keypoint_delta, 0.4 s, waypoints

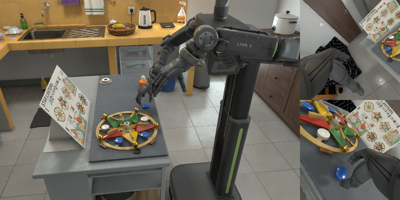R -33 779 1254, 0 100 0, -90 0 -43, 53, tips 13 6 104, 20 72 105, 5 72 105, -8 34 55, -18 32 50. L 62 403 719, 0 100 0, 99 0 11, 81, tips 13 10 103, 18 -89 104, 3 -90 105, -11 -90 102, -24 -88 86. Base. Camera 830, 0 52 85, 100 0 0

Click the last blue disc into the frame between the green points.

R505521499487499494513499507t500507500i500492500m500492500r500500499l500500500 L499500500501500500501500500t500500500 B500500500
